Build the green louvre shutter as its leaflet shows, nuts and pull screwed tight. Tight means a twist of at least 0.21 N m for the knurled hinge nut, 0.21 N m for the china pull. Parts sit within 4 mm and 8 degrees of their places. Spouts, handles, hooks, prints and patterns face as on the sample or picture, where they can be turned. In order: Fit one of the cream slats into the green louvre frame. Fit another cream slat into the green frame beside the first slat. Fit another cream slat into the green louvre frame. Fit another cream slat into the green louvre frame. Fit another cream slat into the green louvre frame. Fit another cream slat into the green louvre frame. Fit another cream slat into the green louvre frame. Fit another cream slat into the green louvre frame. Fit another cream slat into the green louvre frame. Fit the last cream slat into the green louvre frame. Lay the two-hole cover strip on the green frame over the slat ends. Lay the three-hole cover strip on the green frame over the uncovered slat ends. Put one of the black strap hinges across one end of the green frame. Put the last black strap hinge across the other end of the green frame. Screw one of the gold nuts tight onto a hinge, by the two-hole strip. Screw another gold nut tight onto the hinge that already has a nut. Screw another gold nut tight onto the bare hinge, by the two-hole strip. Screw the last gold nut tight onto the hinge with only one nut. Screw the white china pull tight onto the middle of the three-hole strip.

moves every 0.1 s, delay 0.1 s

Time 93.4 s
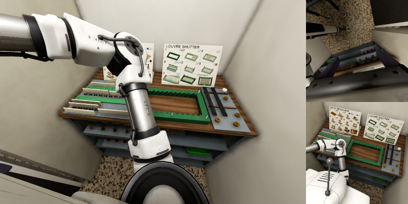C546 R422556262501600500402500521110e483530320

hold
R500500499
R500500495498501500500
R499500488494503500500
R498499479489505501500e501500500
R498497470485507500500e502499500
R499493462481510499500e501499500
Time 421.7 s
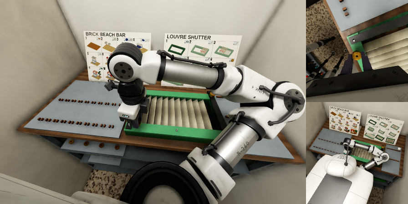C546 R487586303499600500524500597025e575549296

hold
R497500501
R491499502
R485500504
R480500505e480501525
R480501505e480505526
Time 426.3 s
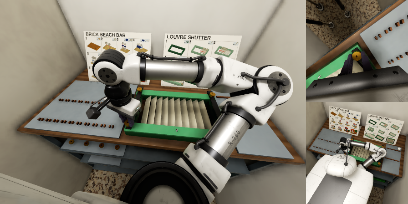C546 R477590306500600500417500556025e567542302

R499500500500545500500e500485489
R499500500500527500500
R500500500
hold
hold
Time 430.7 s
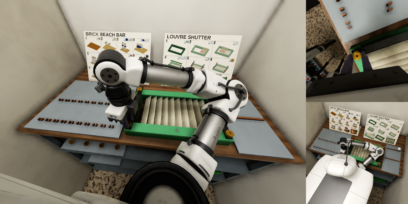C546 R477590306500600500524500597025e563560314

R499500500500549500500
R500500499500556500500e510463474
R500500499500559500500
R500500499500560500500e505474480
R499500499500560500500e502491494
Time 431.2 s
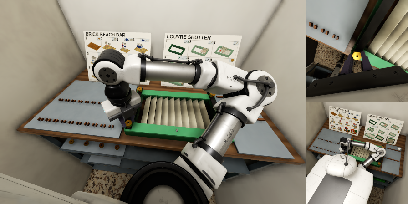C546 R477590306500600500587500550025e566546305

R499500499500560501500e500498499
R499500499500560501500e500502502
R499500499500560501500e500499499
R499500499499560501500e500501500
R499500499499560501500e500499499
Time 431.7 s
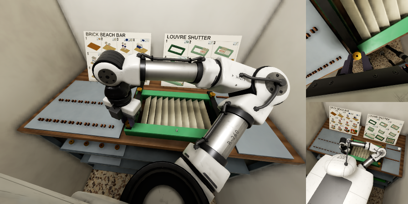C546 R477590306500600501581500441025e567543302

R499500500499560501500e500502501
R499500500500560501500e499503502
R499500500500560501500e500502501
R499500500500560501500e499502502
R499500500500560501500e500499499
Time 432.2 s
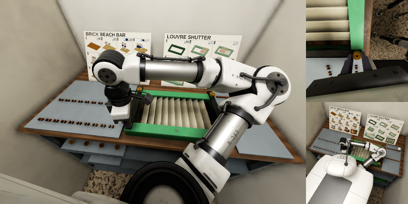C546 R477590306500600500490500400025e567543303

R499500500500560501500e500501500
R499500500500561501500e500500499
R499500500500560501500e500502501
R499500500500560501500e499503502
R499500500500560501500e500503502
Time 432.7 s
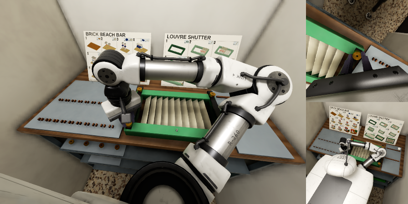C546 R477590306501600500414500450025e567542302

R499500500500560501500e500503502
R499500500500560501500e500499499
R499500500500560501500e500500500
R499500500500559501510e500500499
R499500500500553501509
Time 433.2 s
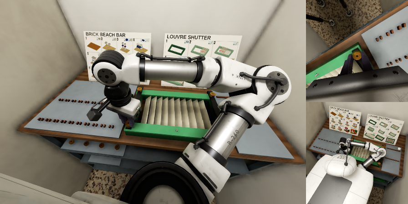C546 R477590306501600500419501558025e567543303

R499500500500544501500
R500500500500527500500
hold
hold
hold
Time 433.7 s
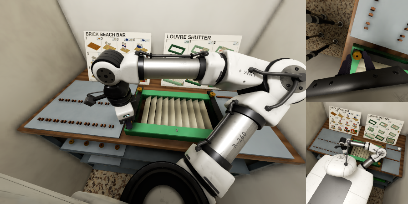C546 R477590306501600500458501591034e567537298

hold
hold
R500500500500484501500
R499500500500467501500
R500500500500452500500
R500500500501445500500
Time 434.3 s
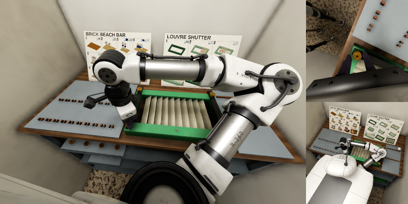C546 R477590306499600500433500575034e567545304

R500500500501441500500e494530522
R500501500500440499500e496512510
R500500500500440499500e497502503
R500500500500440499500e499502502
R500500500500440500500e499502502
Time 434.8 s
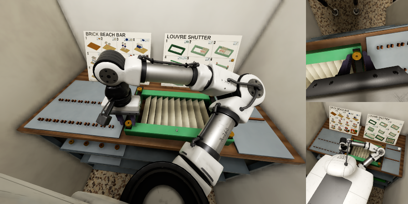C546 R477590306500600500402500481034e565553310

R500500500500440500500e500498499
R500500500500440500500e501497498
R500500500500440500500e499501501
R500500500500440500500e499501501
R500500500500440500500e499501501
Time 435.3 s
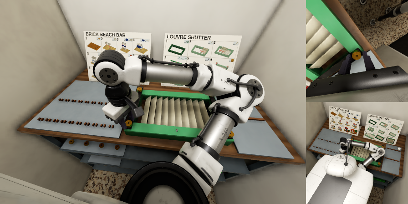C546 R477590306500600500457500410034e565553310

R500500500501441500500e500498499
R500500500501441500500e501496497
R500500500501440500500e500497498
R500500500500440499500e499503503
R500500500500440499500e499501502
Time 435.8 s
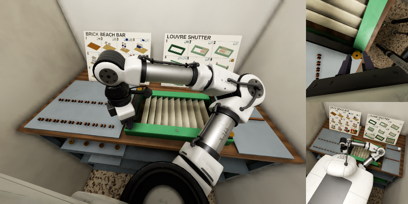C546 R477590306500600500556500417034e565552309

R500500500500440500500e500501500
R500500500500440500500e501498498
R500500500500440500500e500501500
R500500501500440500500e501499499
R500500500500440500500e500502501
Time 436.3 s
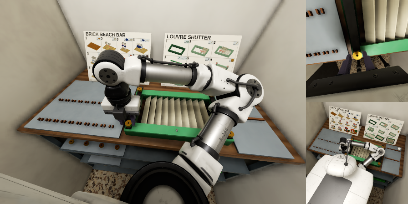C546 R477590306500600500598500518034e565553310

R500500500500440500500e500503502
R500501500500441500481e500502501
R500500500500447500500e498506504
R500500500501456500500
R500500500500474500500
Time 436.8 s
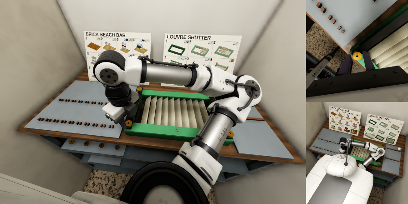C546 R477590306500600500540500592033e564556312

R499500500500489500500
hold
hold
hold
hold
R500500500500517501500e505488491
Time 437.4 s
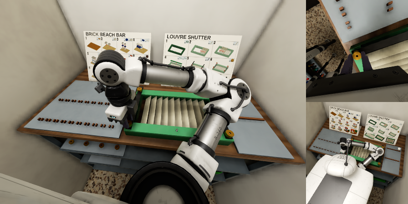C546 R477590306500600500524500597025e563558314

R499500500500534501500
R500500500500549501500e509467476
R500500500500556500500
R500500499500560500500e505470478
R499500499500560500500e501486491
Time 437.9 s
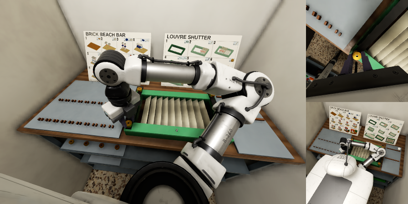C546 R477590306500600500575500566025e566547306

R499500499499560500500e500494497
R499500499499560501500e500499500
R499500499500560501500e500499500
R499500499500560501500e500501501
R499500499500560501500e499503502
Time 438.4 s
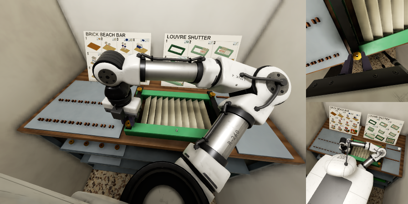C546 R477590306500600501595500468025e567543303

R499500499499560501500e500502501
R499500500499560501500e499504503
R499500500500560501500e500500500
R499500500500560501500e499502501
R499500500500560501500e500500499
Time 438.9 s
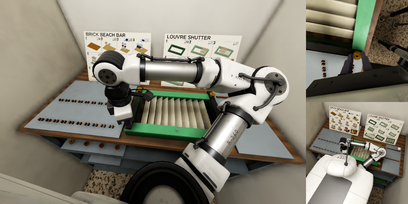C546 R477590306501600500520500402025e567543303

R499500500500560501500e500501500
R499500500500560501500e499503502
R499500500500560501500e500502501
R499500500500560501500e500498498
R499500500500560501500e500498498
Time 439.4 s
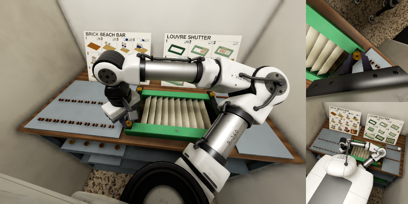C546 R477590306501600500425500434025e567543303

R499500500500560501500e500500500
R499500500500560501500e500502501
R499500500500560501500e500504502
R499500500500560501500e500503501
R499500500500559501510e501494494
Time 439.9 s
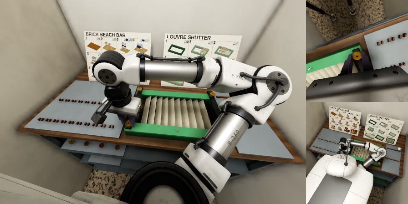C546 R477590306500600500405501532025e567543303

R499500500500553501509e501494495
R499500500500544501500e501494494
R500500500500527500500
hold
R500500500
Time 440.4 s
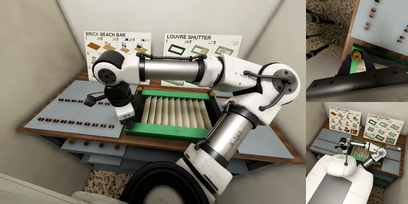C546 R477590306500600500460500591034e567539300

hold
hold
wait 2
R500500500500484500500
R500500500500466500500
R500500500500451500500
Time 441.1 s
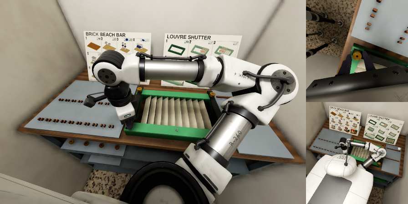C546 R477590306500600500447500585034e567541301

R500500500500445500500e495532523
R500500500500441500500e496520514
R500500500500440500500e498507505
R500500500500440500500e499502502
R500500500500440500500e500500500
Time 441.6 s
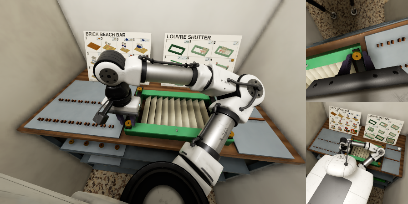C546 R477590306500600500400500503034e565552309

R500501500500440500500e500498499
R500500500501440500500e500498499
R500500500501439500500e499502502
R500500500500439500500e499502502
R500500500500440499500e499498500
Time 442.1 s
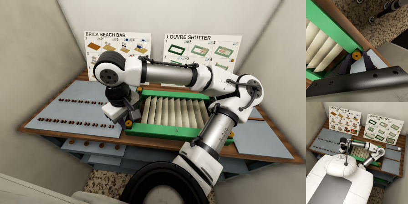C546 R477591306500600500448500415034e565553310

R500500500500440499500e501497499
R500500500501440500500e500498498
R500500501500440500500e501499499
R500500500500439500500e500502501
R500500500500439500500e499503502
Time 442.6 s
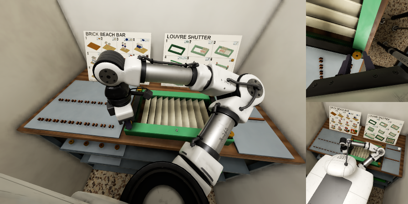C546 R477590306500600500548500412034e565552310

R500500500501440500500e500500500
R500500500501440500500e501497498
R500500500500440500500e501498498
R501500500500439499500e499503502
R500500500500440500500e499504502
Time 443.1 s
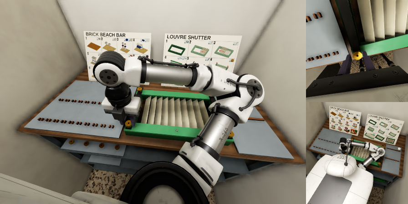C546 R477590306500600500600500509034e565553310

R500500500500440500500e500501500
R500500500500440500500e501498498
R500500500501440500481e498506504
R500500500500446500500
R500500500500456500500e491525516
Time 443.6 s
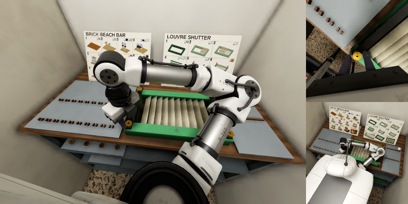C546 R477590306500600501552500585034e565554310

R500500500500474500500
hold
R500500500500498500500
hold
hold
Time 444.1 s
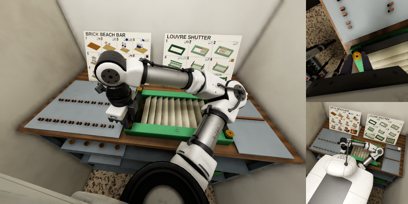C546 R477590306499600500522500597026e563561315

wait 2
R500500499500516500500e505487492
R500500500500534500500
R500500499500549500500e509467479
R500500499500556500500e508462475
R500500499499559500500
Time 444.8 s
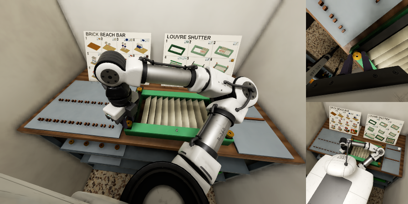C546 R477590306500600500566500575026e566550307

R500500499499560500500e503474482
R500500499499560500500e500490493
R499500499500560500500e499497499
R499500499500560500500e499501502
R499500499500560501500e500500500
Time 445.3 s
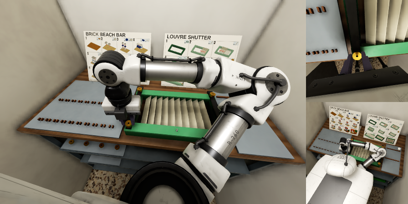C546 R477590306500600500600500491026e567543303

R499500499499560501500e500501501
R499500499499561501500e500500500
R499500499500561501500e500502501
R499499499500560501500e499503502
R499499500500560501500e500502501
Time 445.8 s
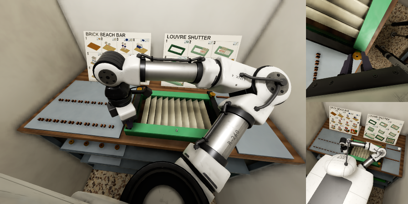C546 R477591306500600500532500405026e567543303

R499499500500560501500e499502502
R498499500500561501500e500499499
R498499500500560501500e500500500
R499499500500560501500e500499499
R499499500500560501500e500501501
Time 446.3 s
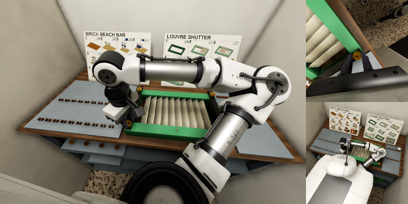C546 R477590306501600500434500425026e567543303

R499499500500560501500e500503502
R499499500500560501500e500502501
R499499500500560501500e500503502
R499499500500561501500e501499499
R499499501500560501500e501497497
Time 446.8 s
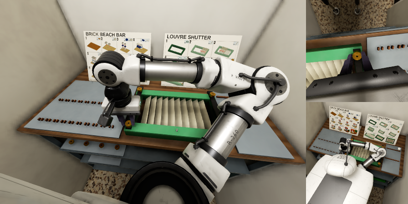C546 R477591306501600500400501509026e567543303

R499499500500559501510e501497497
R499499500500553501508e501491492
R500499500500544500500
R500499500500527500500
hold
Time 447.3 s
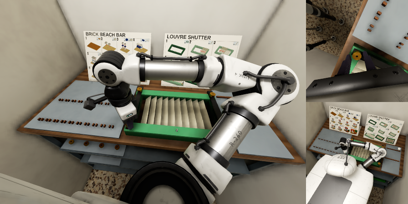C546 R477590306500600500454500589034e567538299

hold
hold
hold
hold
R500500500501483500500
R500500500501465500500
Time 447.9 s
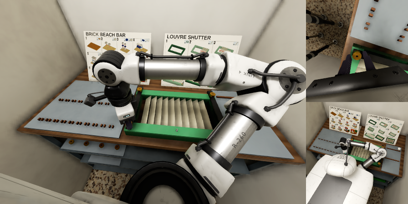C546 R477590306500600500457500590034e567538298

R500501500500449499500
R500501500500441499500
R500500500500437500500e493530521
R500500500500436500500e497514509
R500500500500436499500e499503503
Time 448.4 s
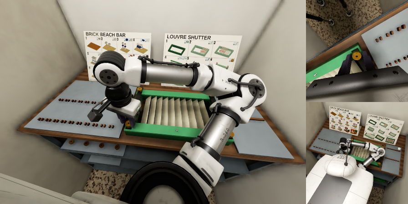C546 R477590306499600500401499517034e565553310

R500500500500437499500e499501502
R500500500500437500500e500502501
R500500500500436500500e500500500
R500500500500436500500e501497498
R500500500500436500500e501495497
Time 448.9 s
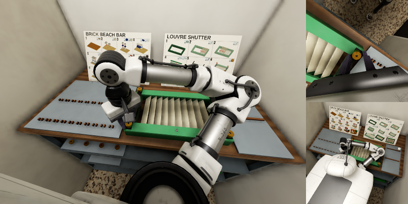C546 R477590306500600500433500426034e565554310

R500500500501436500500e501496497
R500500500501436500500e500497498
R500500500500436500500e500498499
R500500500500436499500e500498500
R500500500500436500500e499501501
